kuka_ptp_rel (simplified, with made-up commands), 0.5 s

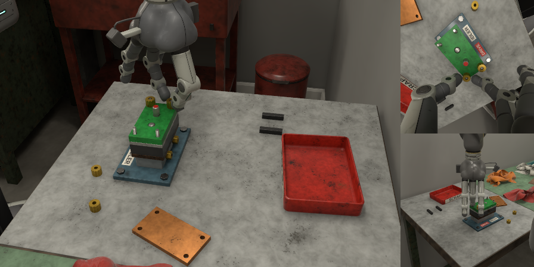R joints 19 30 32 119 -37 43 -127, 517 68 107, 0 0 -100, -83 56 0, 18, tips 0 -23 175, 30 107 169, 0 19 177, -30 106 171. Torso joints 771. Base. Camera 780 -533 512, -26 75 -60, 95 31 -3

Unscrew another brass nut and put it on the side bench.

PTP_REL {A1 -9.61, A2 -2.05, A3 -11.30, A4 -0.04, A5 10.04, A6 -2.20, A7 45.74}
GRIP(15.6)
SET_thumb({thumb_x 0.0, thumb_y 1.1, thumb_z 0.6})
SET_index({index_x 0.0, index_y 14.6, index_z -10.2})
SET_middle({middle_x 0.0, middle_y -3.3, middle_z 0.9})
SET_ring({ring_x 0.0, ring_y 15.6, ring_z -12.8})
